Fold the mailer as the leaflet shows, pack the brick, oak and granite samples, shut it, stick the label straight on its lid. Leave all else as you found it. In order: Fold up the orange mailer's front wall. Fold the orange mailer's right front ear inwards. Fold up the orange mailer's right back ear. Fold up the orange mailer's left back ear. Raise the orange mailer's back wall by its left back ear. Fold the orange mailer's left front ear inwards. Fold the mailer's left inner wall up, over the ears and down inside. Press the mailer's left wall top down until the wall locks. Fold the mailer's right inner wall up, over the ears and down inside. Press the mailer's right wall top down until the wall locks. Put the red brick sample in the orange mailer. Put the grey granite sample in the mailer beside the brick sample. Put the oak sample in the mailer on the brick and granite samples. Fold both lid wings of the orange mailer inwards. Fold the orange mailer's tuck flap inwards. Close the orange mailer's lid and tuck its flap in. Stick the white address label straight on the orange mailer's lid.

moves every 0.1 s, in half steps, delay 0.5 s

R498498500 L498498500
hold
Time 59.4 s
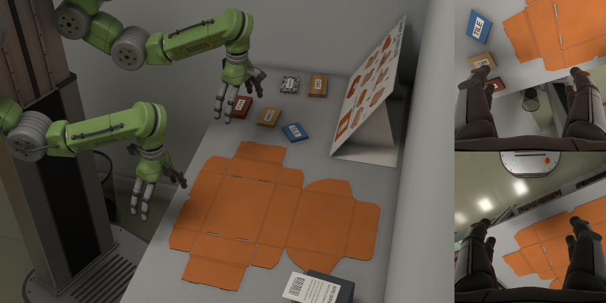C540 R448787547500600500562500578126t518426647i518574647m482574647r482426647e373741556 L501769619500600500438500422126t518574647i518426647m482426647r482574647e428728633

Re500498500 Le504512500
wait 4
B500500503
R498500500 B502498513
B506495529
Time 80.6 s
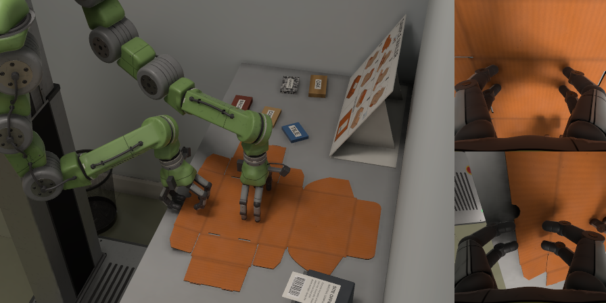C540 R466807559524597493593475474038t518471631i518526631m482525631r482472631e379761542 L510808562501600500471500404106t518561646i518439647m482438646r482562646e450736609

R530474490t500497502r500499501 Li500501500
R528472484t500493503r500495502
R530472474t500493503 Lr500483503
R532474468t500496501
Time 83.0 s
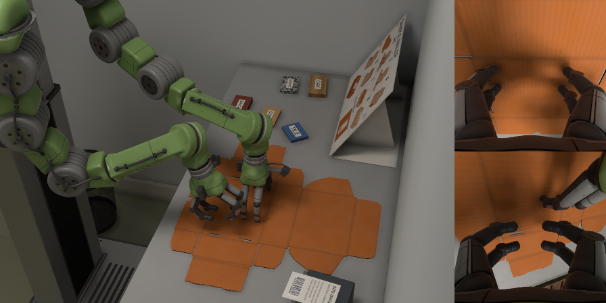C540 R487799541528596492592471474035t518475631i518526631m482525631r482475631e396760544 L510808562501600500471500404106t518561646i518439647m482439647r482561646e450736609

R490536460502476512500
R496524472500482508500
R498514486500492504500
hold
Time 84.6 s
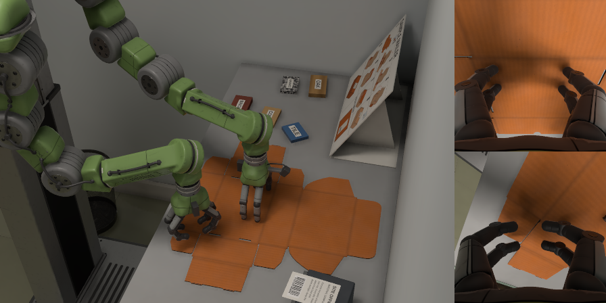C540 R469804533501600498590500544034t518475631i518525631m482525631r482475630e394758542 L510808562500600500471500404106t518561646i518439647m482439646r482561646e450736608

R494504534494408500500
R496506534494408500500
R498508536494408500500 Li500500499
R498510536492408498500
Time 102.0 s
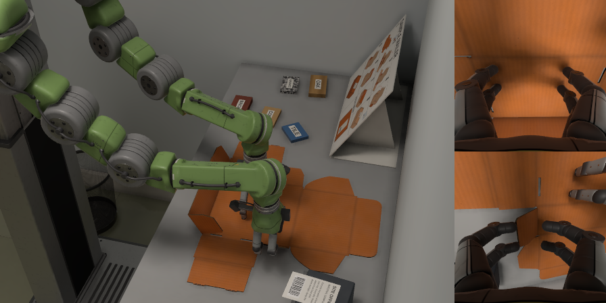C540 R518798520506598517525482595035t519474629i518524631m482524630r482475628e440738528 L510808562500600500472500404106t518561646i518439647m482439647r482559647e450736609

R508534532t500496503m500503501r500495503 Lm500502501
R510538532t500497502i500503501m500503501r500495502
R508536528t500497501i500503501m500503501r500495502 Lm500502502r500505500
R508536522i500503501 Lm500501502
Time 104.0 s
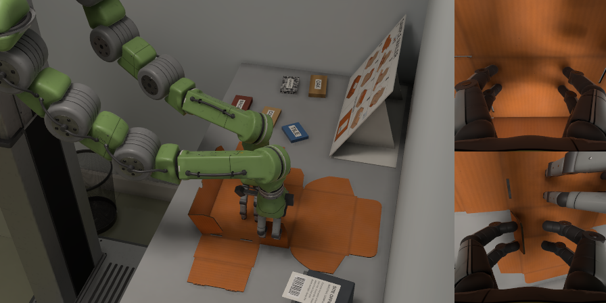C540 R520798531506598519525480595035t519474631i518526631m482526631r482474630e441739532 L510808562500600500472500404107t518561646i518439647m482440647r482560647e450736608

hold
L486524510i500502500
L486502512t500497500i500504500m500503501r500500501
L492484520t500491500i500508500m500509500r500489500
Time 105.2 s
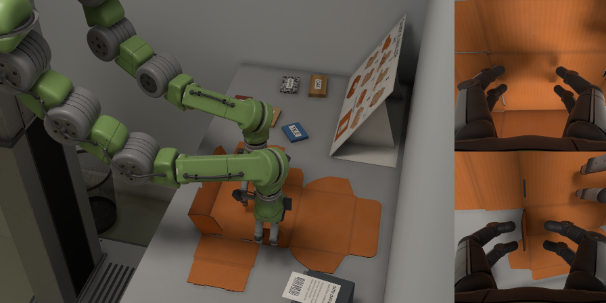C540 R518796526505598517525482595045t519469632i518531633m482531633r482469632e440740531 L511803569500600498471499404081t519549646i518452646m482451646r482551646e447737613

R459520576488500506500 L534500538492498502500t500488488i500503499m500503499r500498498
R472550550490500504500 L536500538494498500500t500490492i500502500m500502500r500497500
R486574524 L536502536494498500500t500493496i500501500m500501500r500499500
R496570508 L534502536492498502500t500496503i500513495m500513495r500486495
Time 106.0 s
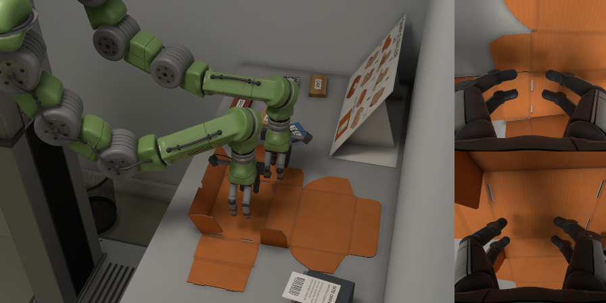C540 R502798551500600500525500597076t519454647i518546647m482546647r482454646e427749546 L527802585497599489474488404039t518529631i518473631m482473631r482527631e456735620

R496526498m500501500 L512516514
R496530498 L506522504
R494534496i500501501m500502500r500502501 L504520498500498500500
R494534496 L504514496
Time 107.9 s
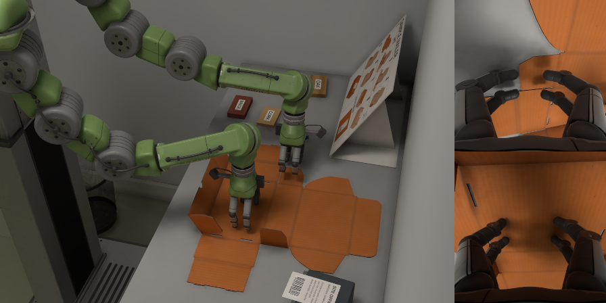C540 R503808552502600500525499597076t518454646i518546646m482545647r482453646e426751546 L536808594496598481476481405035t518526631i518475631m482474630r482525631e466732624

Ri500500501r500505501 L504524502
Rt500506499i500492500m500492500r500510500 L502522498
Rt500512499i500484499m500483499r500518499 L502514496
Rt500516498i500478498m500476498r500524498 L500508490
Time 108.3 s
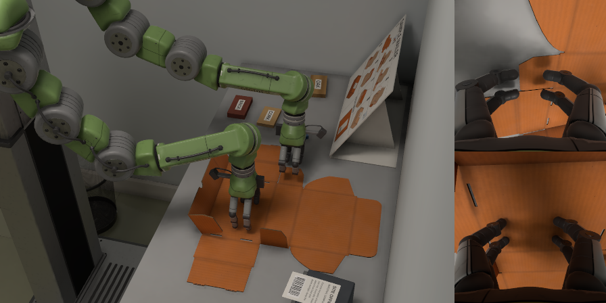C540 R503808552502600500525499597076t518453647i518546647m482549647r482453646e426751546 L536808594496598481476481405035t518526631i518475631m482474630r482525631e467732624

Rt500511499i500483499m500481499r500520499 L498504486
Rt500506500i500492500m500491500r500508500 L498504486500500502500i500499500
Rt500502501i500501501m500501501r500495501 L498504490
Rt500500501i500504502m500504502r500491502 L498502492
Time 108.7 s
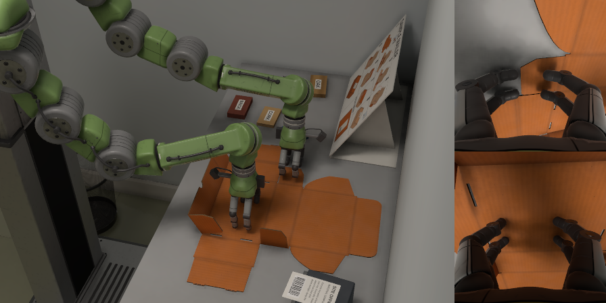C540 R503808552501600500525499597073t518455647i518544646m482548646r482452646e426751546 L536812594495598481476481405035t518526631i518475630m482474630r482525631e467733624

Rt500499501i500506502m500506502r500490502 L500500494
Ri500508502m500507502r500490502 L500498494i500502500
Rt500498500m500509501r500489501 L500494494m500503500
Ri500509501 L498490492i500503500e494504500
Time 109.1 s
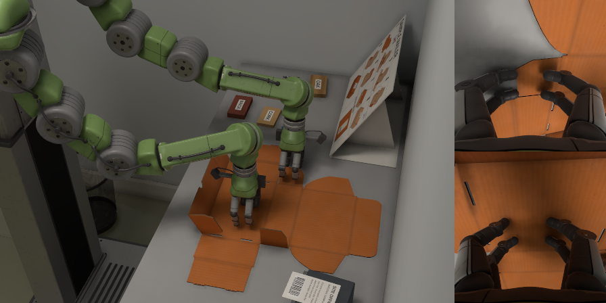C540 R504808552501600500525500597059t519459646i518534645m482534645r482470645e427750546 L536812593495598482476481405037t518526631i518473630m482473630r482525631e467732623

Rt500497500i500510501m500509501r500489501 L498488492e494504498
Ri500510502r500489502 L498484488i500505499m500505499e496500498
Rm500510502 L498478484e496498496
L496474480i500506498m500507498
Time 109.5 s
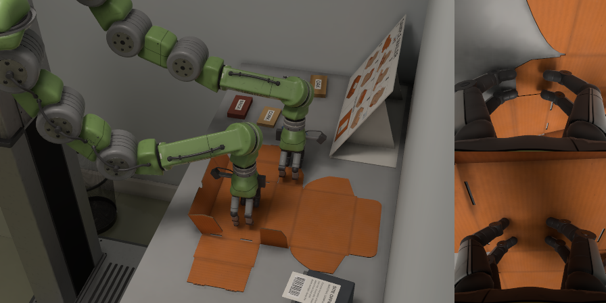C540 R504808552501600500525500597059t519459646i518534645m482534646r482468645e427750546 L536811592495598482476481405038t518526631i518472631m482472631r482525631e467732623

Rt499496501 L494470474i500507498
L492470466i500508497m500508497
Ri500511502m500510501r500489501 L490472460i500509497m500509497
L488478454m500509497
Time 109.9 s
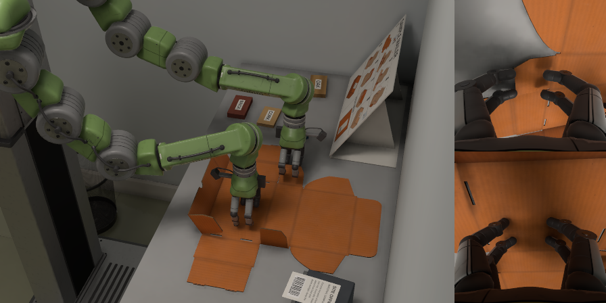C540 R504808552501600500525500597060t519458645i518534645m482535645r482466645e426751546 L536807591495598482476481405039t518526631i518471632m482470632r482525631e466732623

Rt500497501 L486484448m500508499
L486494446i500505500
L486502448i500502502
L488510456498500502500i500498503m500499503
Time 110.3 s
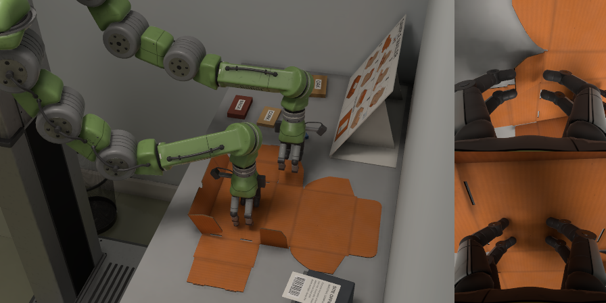C540 R504808552502600500525500597060t519458646i518534645m482535645r482466645e426751546 L535800588496598482476482405038t518526631i518472631m482471631r482525631e465731622

L490518462496500502500i500496504m500496504
L492530466496500502500i500493505m500494505
L492540466i500491505m500492506
L494536468i500495501m500494503
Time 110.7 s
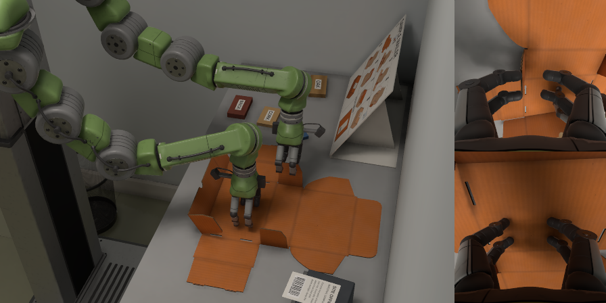C540 R503808552501600500525500597060t519459646i518535645m482538645r482461645e427750546 L533795578496598482476481405029t518526631i518481627m482481627r482525631e465729618

L494534474m500496501
L496532482m500497500
L498526488
L500516494
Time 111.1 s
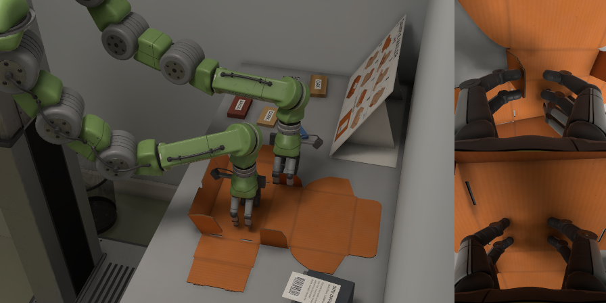C540 R503808552501600500525500597060t519459646i518536645m482538645r482461645e427750546 L530799570494598481476480405032t518526631i518478631m482478631r482525631e464728614

L502502500m500499500
L504478514m500499499
L508458530t500497500i500503500m500503499r500497500
L514462548t500497499i500504498m500505498r500496498
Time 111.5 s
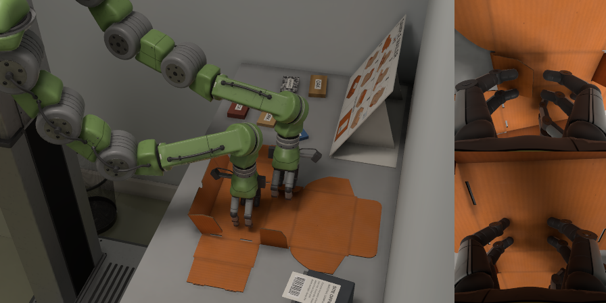C540 R503808552501600500525500597060t519459646i518535645m482538645r482461645e427750546 L529806565494598480476479405036t518526631i518474631m482473632r482525631e466729611

L516478558502500500500t500497499i500506498m500507498r500494498
L506494546510500500500t500497499i500506498m500507498r500494498
L494502526518500498500t500496499i500506498m500506498r500495498
L488504514520500496500t500501501i500500501m500500501r500500502
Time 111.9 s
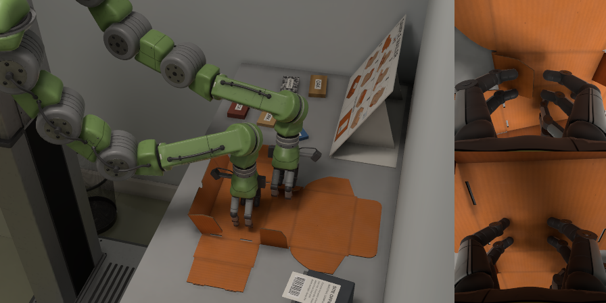C540 R503808552501600500525500597060t519459646i518535645m482538645r482461645e427750546 L530803567495598480476479405036t518526631i518474631m482473631r482525631e465729612

L488504512520500494500t500498501i500503502m500503502r500497502e482512492
L490504512518500496500t500497501i500503502e486512492
L492504510514500498500t500495501i500504501m500504501r500496501
L496502506508500498500t500495500i500505500m500505500r500495500
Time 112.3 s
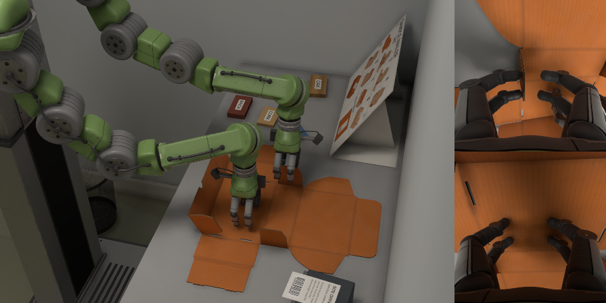C540 R503808552501600500525500597060t519459646i518535645m482538645r482461645e427750546 L531799578496599484476484404025t518522630i518480629m482480629r482519629e464729617

Lt500496500i500505500m500505500r500495500
L502500502t500496500i500505500m500505500r500495500
L502502502t500496500i500505500m500505500r500495500
L502502502t500496500i500505500m500505500r500495500
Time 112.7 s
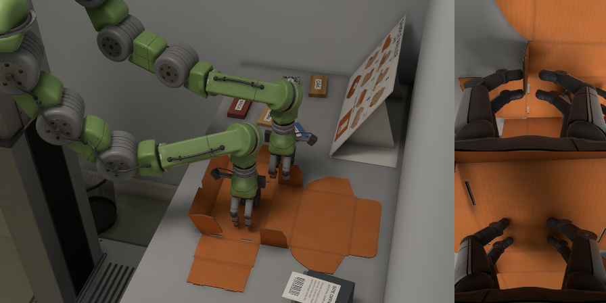C540 R503808552501600500525500597060t519459646i518535645m482538645r482461645e427751546 L529800581499600497476497403019t518519631i518483631m482483631r482516630e460731615

Lt500496500i500505500m500505500r500495500
Lt500496500i500505500m500505500r500495500
Lt500496500
Lt500495496i500509494m500509494r500491494
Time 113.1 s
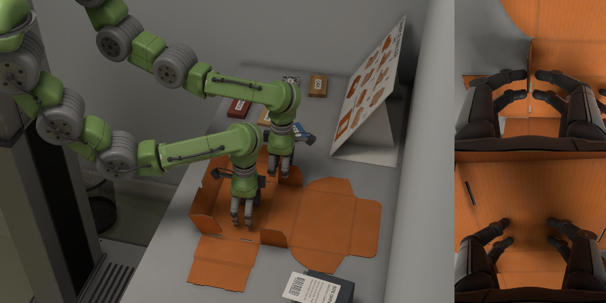C540 R503808552501600500525500597060t519459646i518535645m482538645r482461645e427751546 L528800582500600500476500403009t518513631i518489631m482488631r482511631e459732615

Lt500488490i500520484m500520484r500480484
L500502500t500482484i500528473m500528474r500472474
Li500528474r500472474
Lt500481485i500530474m500528475r500472475
hold
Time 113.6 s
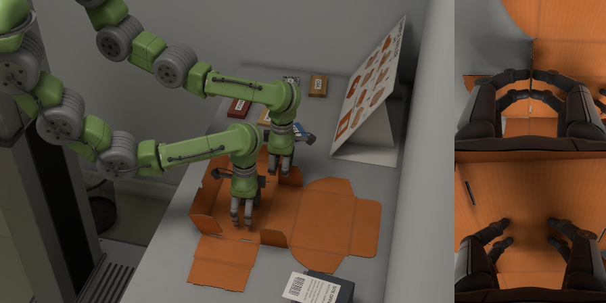C540 R503808552501600500525500597060t519459646i518535645m482538645r482461645e427751546 L528800582500600500476500403000t519508631i518493632m482493632r482506632e459732615

hold
L498500498i500530473
L496498498
L492498500500500498500
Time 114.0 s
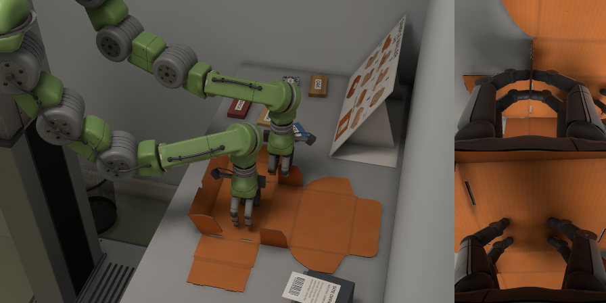C540 R503808552501600500525500597060t519459646i518535645m482538645r482461645e427751546 L528800582500600500475500403000t519508630i518494631m482495629r482504629e459732615

L488496502500500496500
L482496504500500496500
L478498504498500496500
L474500506498500496500
L470500508498500496500
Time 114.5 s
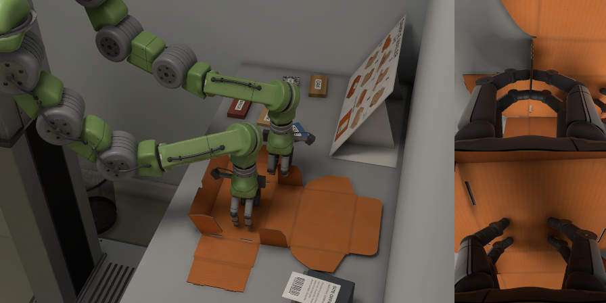C540 R504808552501600500525500597060t519459646i518535645m482538645r482461645e427751546 L528800582500600500475500403000t519508630i518494631m482495630r482504629e459732615

L466504508500500496500
L466508508500500496500
L466512508498500496500
L466516508498500496500
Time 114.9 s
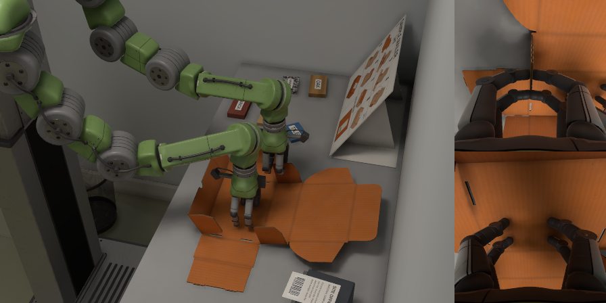C540 R503808552501600500525500597060t519459646i518535645m482538645r482461645e427751546 L524799583505600499475500403000t519508630i518494631m482495630r482504629e452735618

L468522508500500496500
L470526508500500496500
L470530508500500496500
L474532508498500498500
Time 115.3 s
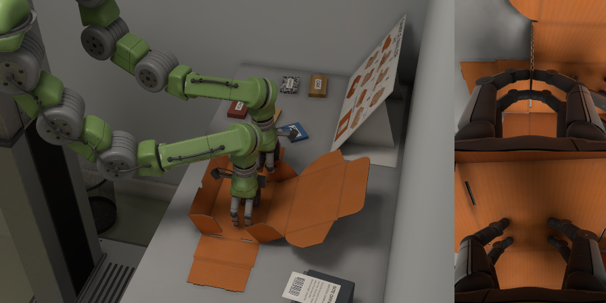C540 R503808552501600500525500597060t519459646i518535645m482538645r482461645e427751546 L519799584509600498475500403000t519508630i518494631m482495630r482504629e446738620

L480532506498500498500
L484530506500500498500
L488528504i500530471
L490526502500500502500
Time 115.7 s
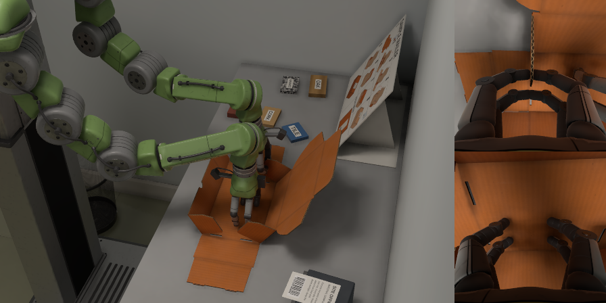C540 R503808552501600500525500597060t519459646i518535645m482538645r482461645e427751546 L513801586515599496475500403000t519508630i518494631m482495630r482504629e438742624

L494524502500500502500
L496520502
hold
hold
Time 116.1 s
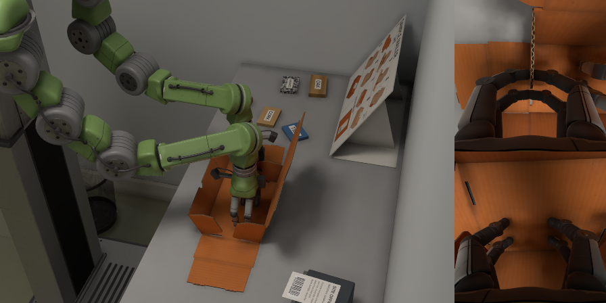C540 R503808552501600500525500597060t519459646i518535645m482538645r482460645e427751546 L509805587519598495475500403000t519508630i518494631m482495630r482504629e431745627

hold
R490520498
R490504498
R492470498
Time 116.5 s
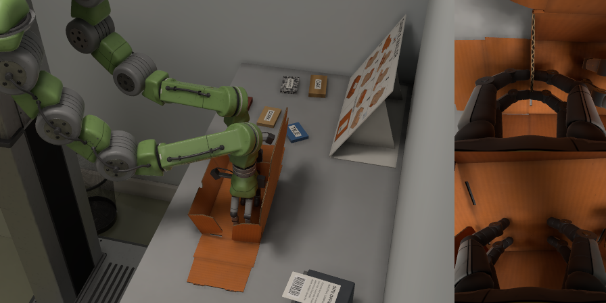C540 R503808552501600500525500597060t519459646i518535645m482539645r482460645e427751546 L508807587520598495475500403000t519508630i518494631m482495630r482504629e429746628

R496434498t500506498i500496497m500497501r500506499
R498410498t500518496i500476492m500478498r500524495
R492410492t500530491i500459484m500459489r500541486
R480428466t500498495i500504495m500501493r500497494
R468454440t500491493i500514495m500512491r500486493
